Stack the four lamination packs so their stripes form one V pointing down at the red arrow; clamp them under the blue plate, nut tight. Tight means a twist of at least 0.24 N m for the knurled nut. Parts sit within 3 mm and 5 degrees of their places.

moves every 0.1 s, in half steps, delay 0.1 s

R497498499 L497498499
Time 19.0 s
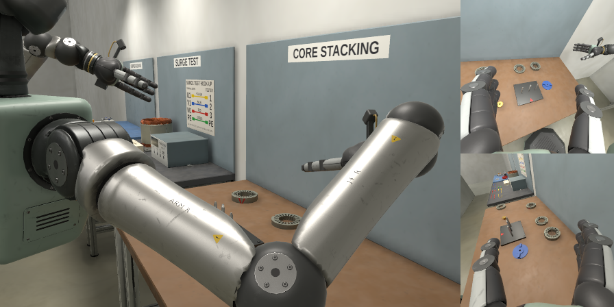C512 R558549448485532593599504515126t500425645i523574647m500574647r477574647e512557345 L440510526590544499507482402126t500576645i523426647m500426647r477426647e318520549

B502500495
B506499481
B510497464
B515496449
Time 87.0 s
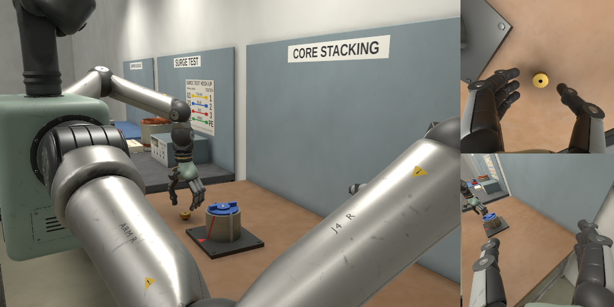C512 R571549403513532594599505485126t500425645i523574647m500574647r477574647e495557318 L461608561500600500410500543064t500543645i523462646m500462647r477462647e393507568

Lt500484498i500507499m500507499r500507499
Lt500498500i500499500m500499500r500499500
Lm500498500
hold
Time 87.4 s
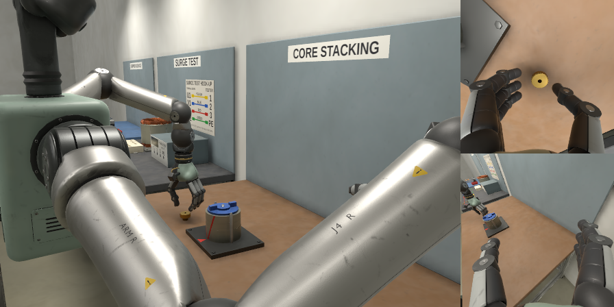C512 R571549403513532594599505485126t500425645i523574647m500574647r477574647e495557318 L461609561500600500410500543056t500537645i523464646m500463647r477463647e393508569

hold
L495512506t500498500i500502500m500502500r500502500
L494528513t500494500i500506500m500506500r500506500
L494536513t500490500i500509500m500509500r500509500e505528507
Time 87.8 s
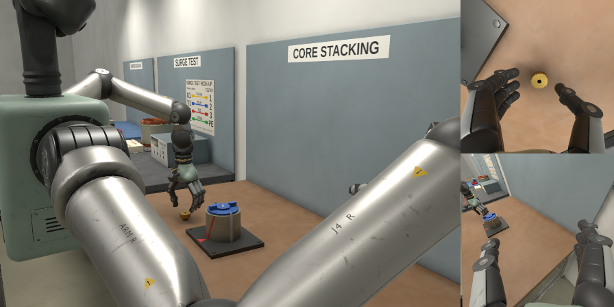C512 R571549403513532594599505485126t500425645i523574647m500574647r477574647e495557318 L461612562500600500410500543056t500538645i523464646m500464647r477464647e393509569

L495536509t500488500i500511500m500511500r500511500e504534508
L496530502t500488500i500512500m500511500r500512500e506526505
L497520500t500489500i500512500m500511500r500512500
L498508499t500491498i500504499m500504499r500505499
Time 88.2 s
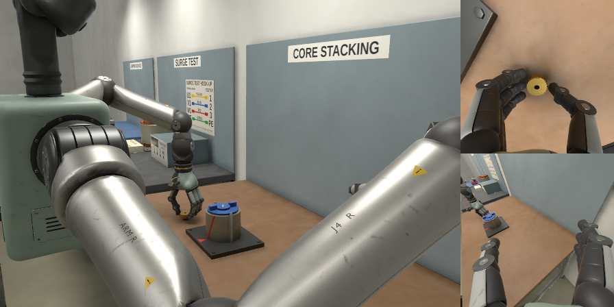C512 R571549403513532594599505485126t500425645i523574647m500574647r477574647e495557318 L460618563500600500410500543033t500526645i523477647m500475647r477477647e393514570

L497502500t500482493i500507497m500509497r500507497
Lt500472486i500511495m500516494r500511495
Lt500472487i500511496m500519494r500512496
Lt500474488i500511497m500527492r500511497
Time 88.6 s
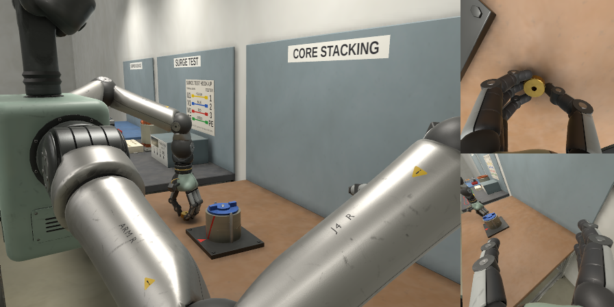C512 R571549403513532594599505485126t500425645i523574647m500574647r477574647e495557318 L460619563500600500410500543030t500518642i523484644m500471647r477487643e393514570

L498500499i500511497m500531490r500507498
L498498499i500512496m500532489r500503499
L500482497t500478490i500511496r500501500
L501462496500498500500t500479491i500510497m500530490r500500501
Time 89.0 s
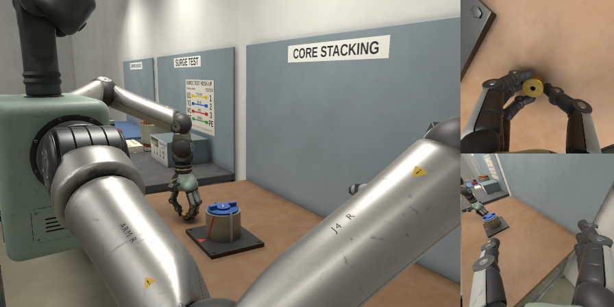C512 R571549403513532594599505485126t500425645i523574647m500574647r477574647e495557318 L460617563500600500410500543029t500518642i523485644m500471647r477491642e393514570

L507440488500492500500t500480491i500509497r500499500
L515424479500486500500t500481492i500508497m500529491r500499500
L533416457500474500500t500482492m500528491
L548416439500462500500t500482493i500507497m500527491r500498500e550448477
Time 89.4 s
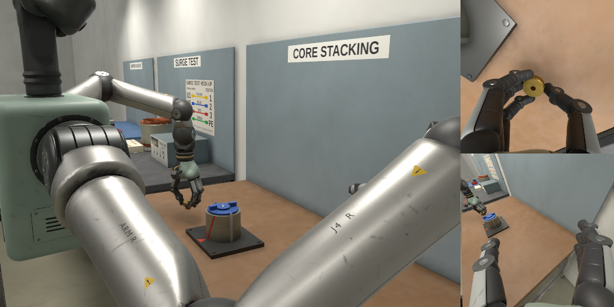C512 R570549403513532594599504485126t500425645i523574647m500574647r477574647e495557318 L465603558501600500405501532029t500518643i523485644m500471647r477491643e395508568

L559424427500456500500t500483494r500498501e568436466
L563432422499452502500e573440459
L565444416499448502500i500506498e581444450
L566458415500448500500t500484494m500525492e581460450
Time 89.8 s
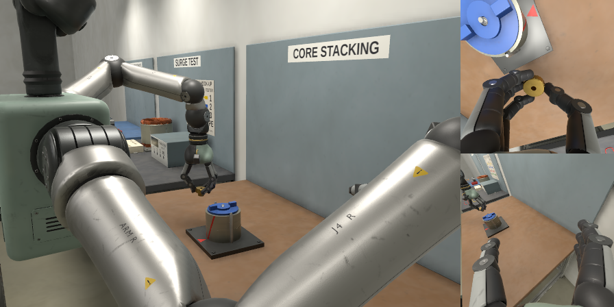C512 R571549403513532594599505485126t500425645i523574647m500574647r477574647e495557318 L479588541500600500400500497030t500519644i523485644m500472647r477489643e410495560

L561474423500452497500t500485494i500504499r500498501e573482459
L552490434498458499500t500486495m500524493e567498467
L539500450498466499500t500487495i500504499r500497501e554504472
L529506462498474499500i500503499m500523493
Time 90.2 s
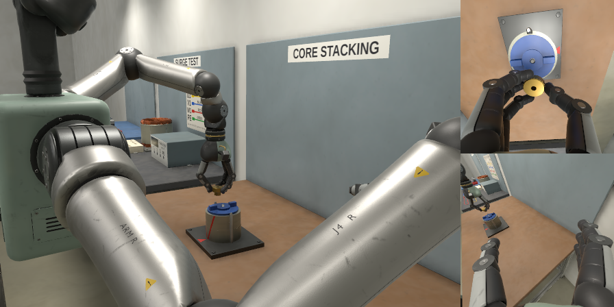C512 R571549403513532594599505485126t500425645i523574647m500574647r477574647e495557318 L491585526500600500406500466030t500520644i523485644m500472647r477488644e424492552

L519506474498484499500t500488495m500522493
L510504485500492500500t500488496i500502499
L502500494501496498500
L498498499t500488496m500521494r500501500
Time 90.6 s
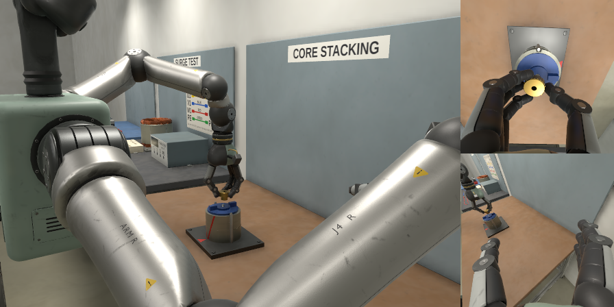C512 R571549403513532594599505485126t500425645i523574647m500574647r477574647e495557318 L495586522500600500409500458030t500520644i523485644m500472647r477487644e428494550

Lt500486495i500503499m500522493r500502499
hold
hold
L496500499500494500500
L493500499500490500500
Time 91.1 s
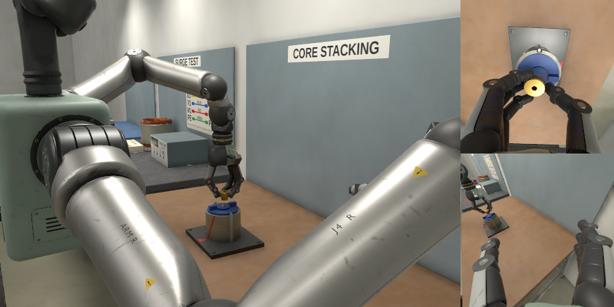C512 R571549403513532594599505485126t500425645i523574647m500574647r477574647e495557318 L495586522500600500409500458030t500520644i523485644m500473647r477488644e428494550

L491502498500488500500
L490504497500486500500
L491508498500488500500
L496508499
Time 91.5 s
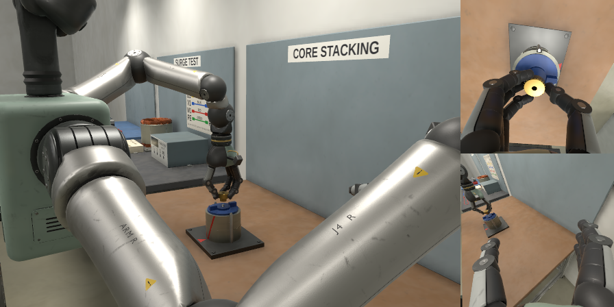C512 R571549403513532594599505485126t500425645i523574647m500574647r477574647e495557318 L493588521500600500414500449030t500520644i523485644m500473647r477488644e428495551

L496506499500498500500
L496506499
L497508500
L497510500
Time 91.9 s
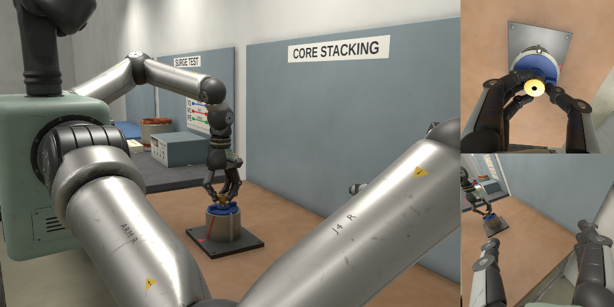C512 R571549403513532594599505485126t500425645i523574647m500574647r477574647e495557318 L493590521500600500415500448030t500520644i523485644m500473647r477488644e428496551

Lt500487495m500522493
hold
L496502499500500500500
hold
L496502499500502500500
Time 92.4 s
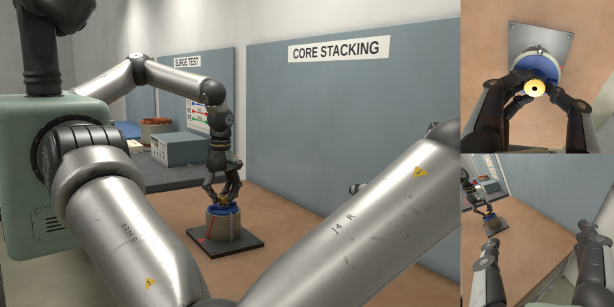C512 R571549403513532594599505485126t500425645i523574647m500574647r477574647e495557318 L493590521500600501415501448030t500520644i523486644m500473647r477488643e428496551

L496502499500514500500
L494502501499528502500
L494502501499546502500e501488493
L494500501499562502500
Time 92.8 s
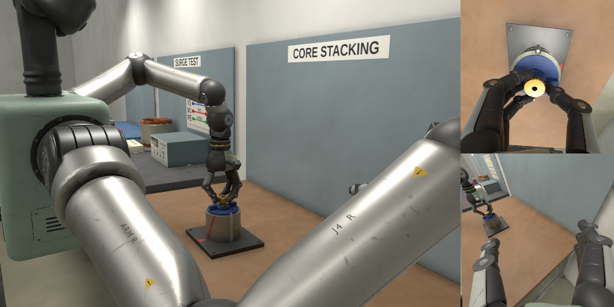C512 R571549403513532594599505485126t500425645i523574647m500574647r477574647e495557318 L493590521500600501408501460030t500520644i523486644m500473647r477488643e428495551

L495500503499584502500
L495502503500598503500
L495502503502606501500e504480485
L496502502502606501500t500486495m500523493r500500501
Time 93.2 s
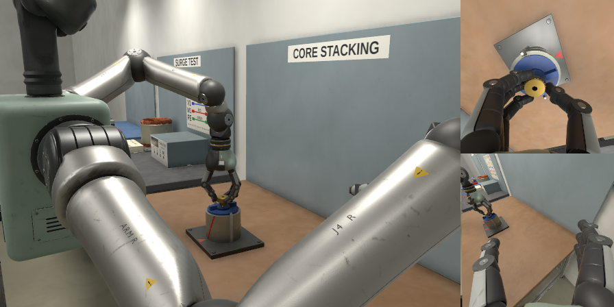C512 R571549403513532594599505485126t500425645i523574647m500574647r477574647e495557318 L493590522501600501403500523030t500521644i523486644m500473647r477488643e427492549

L496500502500606503500
L496500502500606503500e504480483
L496502502500606503500
L496502502500606503500t500487496m500520494r500499500
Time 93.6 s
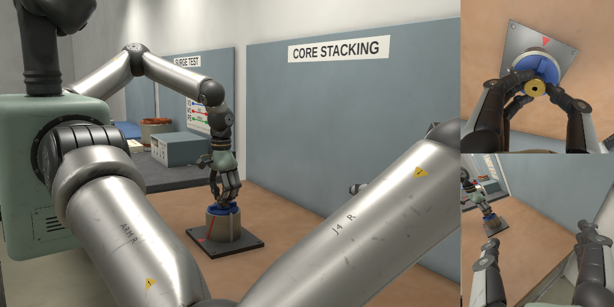C512 R571549403513532594599505485126t500425645i523574647m500574647r477574647e495557318 L494590523501600500447500585030t500521644i523486644m500473647r477488644e427487546

L497500500500606503500e508498494
L497502500502604501500t500487496i500501500m500521494
L497502500502608501500t500487496r500498501e507504498
L497500500502604501500t500488496m500520494
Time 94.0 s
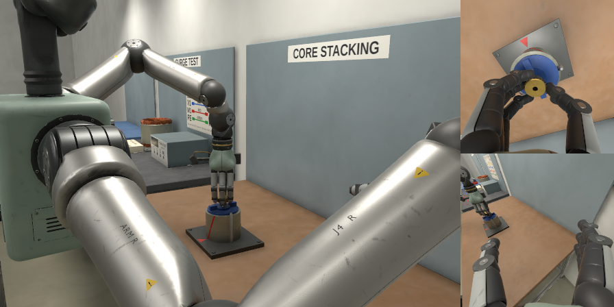C512 R571549403513532594599505485126t500425645i523574647m500574647r477574647e495557318 L495590522501600500523500597030t500521645i523486644m500473647r477488644e428487545

L497502500502604501500
L497502500500606500500t500488496i500499500m500517495e507502495
L496500499500608500500t500489497m500517496
L496502499502606501500m500518495e508506499
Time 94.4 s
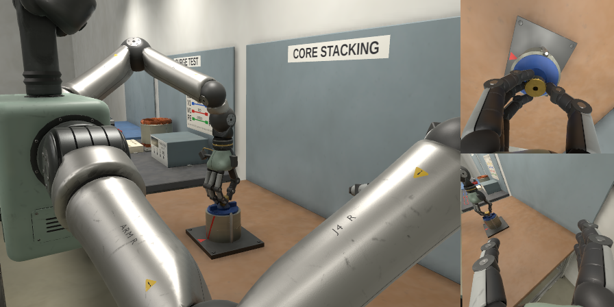C512 R571549403513532594599505485126t500425645i523574647m500574647r477574647e495557318 L495590522501600500585499553030t500522645i523486644m500474647r477487645e428486544

L496502499502606501500
L496500499502606501500e507504498
L494500498502606501500t500489497
L494502498500604500500e504500495
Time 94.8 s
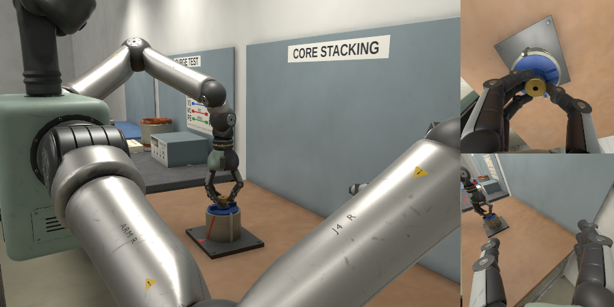C512 R571549403513532594599505485126t500425645i523574647m500574647r477574647e495557318 L495590521500600501597500477031t500522645i523486644m500474647r477487645e429486544

L494502498500604500500t500490497e504506501
L494500498499604502500m500516496
L494500498499606502500e505500497
L493500499500606500500i500499501m500517495r500499500e503502500
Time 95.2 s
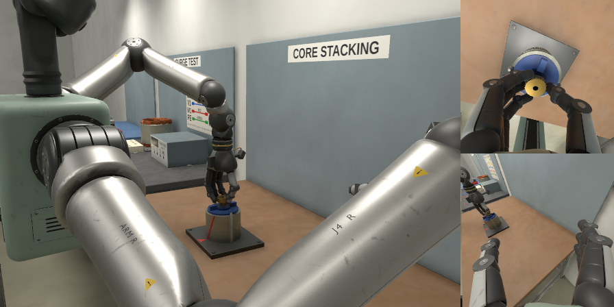C512 R571549403513532594599505485126t500425645i523574647m500574647r477574647e495557318 L495590521500600500553500415031t500522645i523485644m500474647r477487645e429485544

L493500499500606500500
L493502499500604500500
L493502499500604500500m500516496
L492500501500596500500t500491497i500501500m500515496
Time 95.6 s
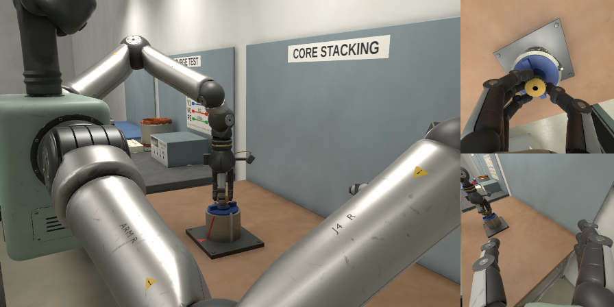C512 R571549403513532594599505485126t500425645i523574647m500574647r477574647e495557318 L494590521500600500477500403031t500522645i523485645m500473647r477486645e428483542

L493500499500560500500
L493502499500522500500
L496500499m500516496
L496500499m500518495
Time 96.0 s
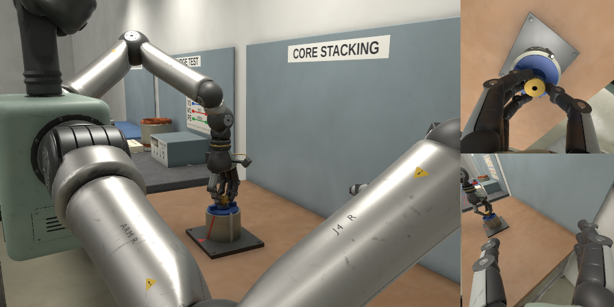C512 R571549403513532594599505485126t500425645i523574647m500574647r477574647e495557318 L494590521501600501443501418031t500521645i523484645m500473647r477486645e428481541

Lt500494498m500514496
L497500500499498502500t500498499i500501500m500505499
L497498503t500501500i500499500m500499500
L499498504500496500500r500499500
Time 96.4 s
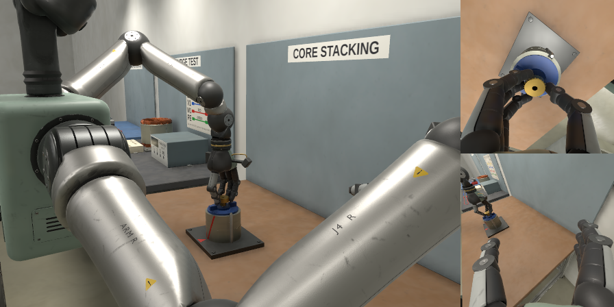C512 R571549403513532594599505485126t500425645i523574647m500574647r477574647e495557318 L494590521500600500443500418033t500522645i523484645m500472647r477486645e428481541

L499496504500492500500t500501500i500498500m500499500r500498500
L499498504500484500500i500498500m500499500r500498500
L497498503500472500500t500502500i500496500m500497500r500496500
L499498502501438498500t500506500i500491501m500494500r500490501
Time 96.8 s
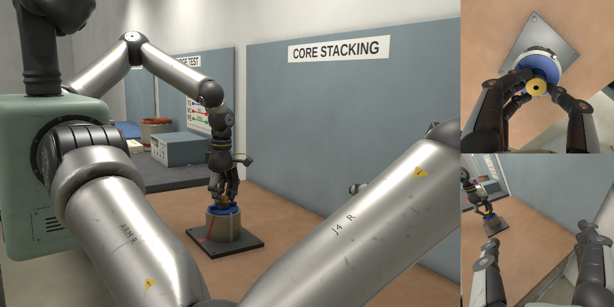C512 R571549403513532594599505485126t500425645i523574647m500574647r477574647e495557318 L494590522500600500454500411037t500525645i523482645m500470647r477484645e428482542

L499498502501406498500t500510499i500488501m500492500r500487501e504516511
L499498502500392497500t500509499i500490501m500495499r500489501
L497498500498390499500t500505500m500499500r500493501
L497500500498392499500t500501500i500497500
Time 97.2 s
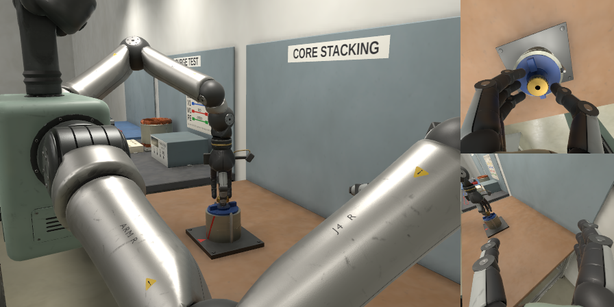C512 R571549403513532594599505485126t500425645i523574647m500574647r477574647e495557318 L494590522500600500527500404052t500533645i523471646m500464647r477471646e428486545

L497500500501388498500i500498500m500502500
L497498500501388498500m500503500r500499500e506518508
L497498500500388500500m500503500
L497498500498388499500m500503500r500499500
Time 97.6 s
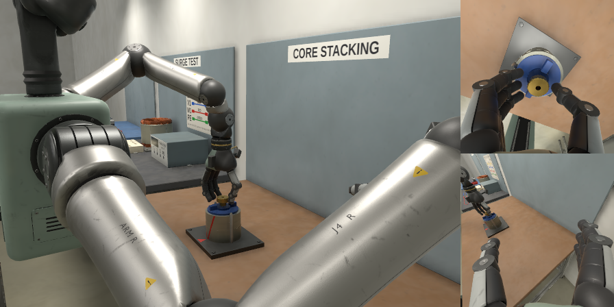C512 R571549403513532594599505485126t500425645i523574647m500574647r477574647e495557318 L494590522500600501590500456049t500533645i523469646m500467647r477470647e428491548

L497500500498390499500
L497500500500392500500e506518505
L497500500501390498500e507510501
L497498500501390498500e504498495
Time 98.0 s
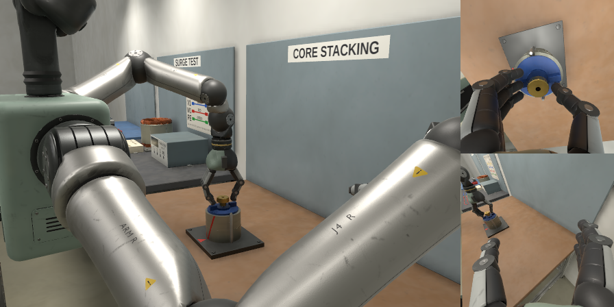C512 R571549403513532594599505485126t500425645i523574647m500574647r477574647e495557318 L494590522500600501593500536047t500533645i523469646m500468647r477469647e428495550

L497498500498390499500
L497498500498390499500e504502498
L497498500500390500500e504496495
L497498500500390500500
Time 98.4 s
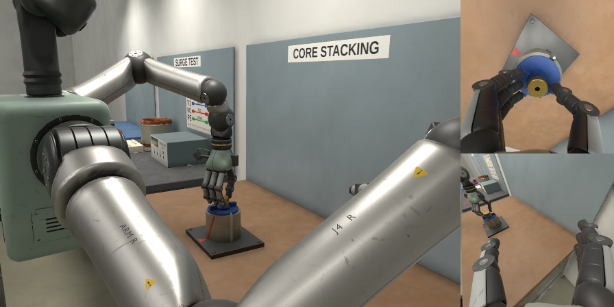C512 R571549403513532594599505485126t500425645i523574647m500574647r477574647e495557318 L494590522500600500537500593047t500533645i523469646m500469647r477469647e428494550

L497500500498388499500e503498497
L497500500500388497500
L497498500501388498500e503502500
L496498502500390500500e504496495
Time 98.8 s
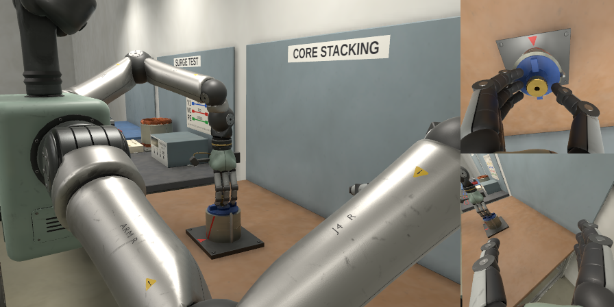C512 R571549403513532594599505485126t500425645i523574647m500574647r477574647e495557318 L494590522500600501457499590047t500533645i523469646m500469647r477469647e429495550

L497498500498388499500
L497498500498390499500e501500498
L497500500498392499500e501494496
L497498500501388498500
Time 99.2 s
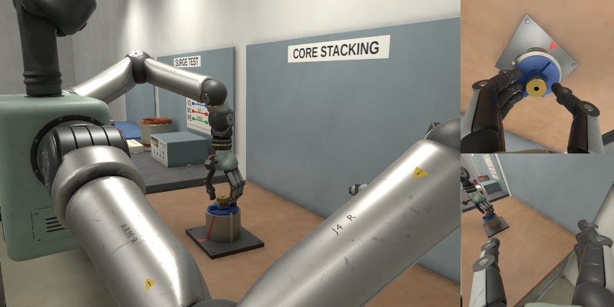C512 R571549403513532594599505485126t500425645i523574647m500574647r477574647e495557318 L494590522500600500404500529047t500533645i523469646m500469647r477469647e428494550

L497498500501390498500e504506501
L497500500498390499500e501498498
L496500502498396499500
L497498500500434500500
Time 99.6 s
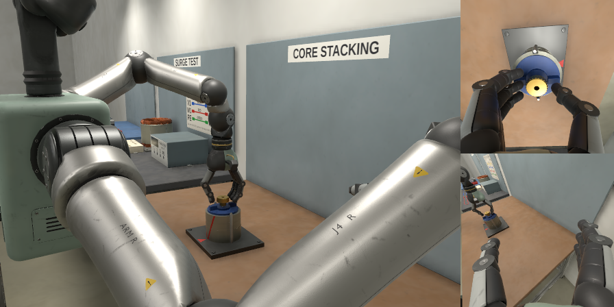C512 R571549403513532594599505485126t500425645i523574647m500574647r477574647e495557318 L494590522500600500413500451047t500533645i523469646m500469647r477469647e429495551

L497498500500476500500
hold
hold
Lt500498500i500501500m500502500r500502500
L497498500500504500500t500495500i500505500m500506500r500505500
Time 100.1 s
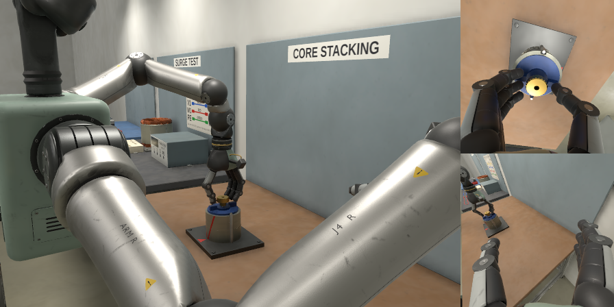C512 R571549403513532594599505485126t500425645i523574647m500574647r477574647e495557318 L494590522500600500419500442047t500533645i523469646m500469647r477469647e429496551

L497498500500506500500t500491500i500508500m500509500r500508500
L497500500501508498500t500490500i500510500m500506500r500505500
L497500500500516500500t500495500i500505500m500506500r500505500
L496498502500528500500i500501500m500502499r500501500
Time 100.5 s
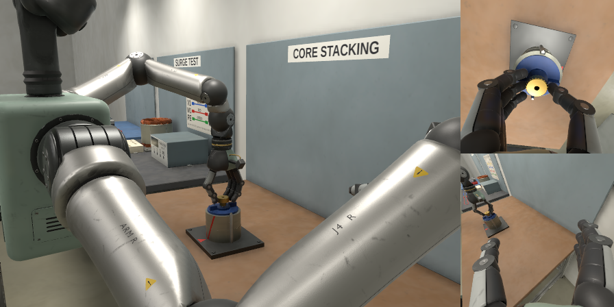C512 R571549403513532594599505485126t500425645i523574647m500574647r477574647e495557318 L494590522500600501414500448033t500525645i523478646m500475647r477476647e429496551

L496498502500560500500t500489496i500504498m500508497r500506498e499486492
L497500500500592500500t500477490i500510496m500514495r500511496
L498498499500608500500t500472487i500513496m500518495r500514496e502480486
L498498499500608500500t500475488m500519494r500509497
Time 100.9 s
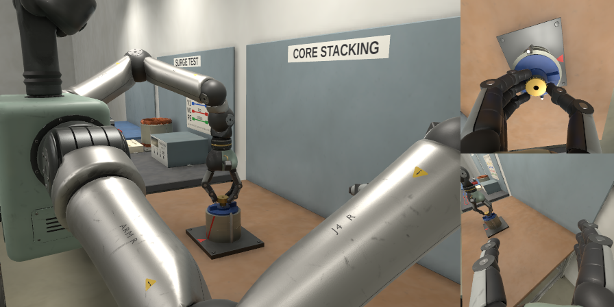C512 R571549403513532594599504485126t500425645i523574647m500574647r477574647e495557318 L494590522500600501400500505030t500521644i523485644m500474647r477486643e428492549

L500498497499612502500t500476490m500522494r500506499e504476483
L500496497499612502500t500479492i500505499m500522494r500501500
L498496496500610500500t500481493i500503500m500521495r500500501
L497498495502612501500t500483494i500502500m500517496r500498501e507478480
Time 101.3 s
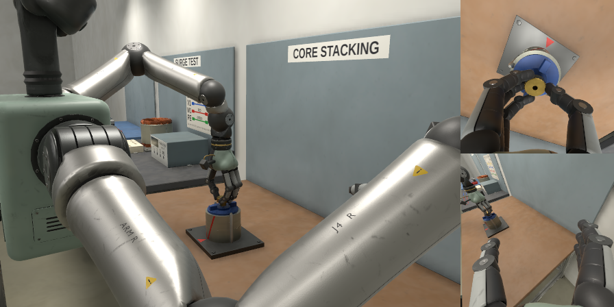C512 R571549403513532594599505485126t500425645i523574647m500574647r477574647e495557318 L494590522501600500436500577030t500521644i523486644m500474647r477490643e427488547

L497498495500612503500t500485494i500501500m500515496r500497501e508486484
L495498493500610503500t500487496i500499500m500513497r500496501
L494498495499612502500t500489496i500498500m500512497r500496501e504498495
L493498496500612500500t500490497m500514497e504506501
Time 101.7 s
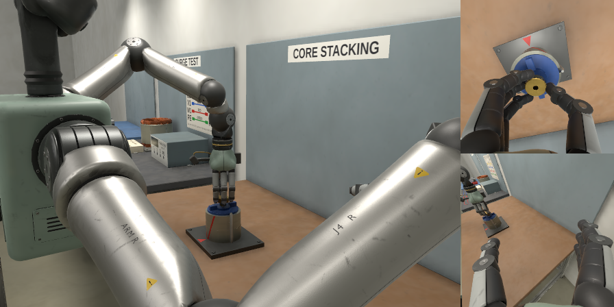C512 R571549403513532594599505485126t500425645i523574647m500574647r477574647e495557318 L495590522500600500515500599031t500522645i523485644m500474647r477486644e428485544

L493498496502610501500m500513497r500497501
L491498498502612501500m500512497r500498501e505502497
L491498498502610501500e504502498
L492498501502608501500e503506503
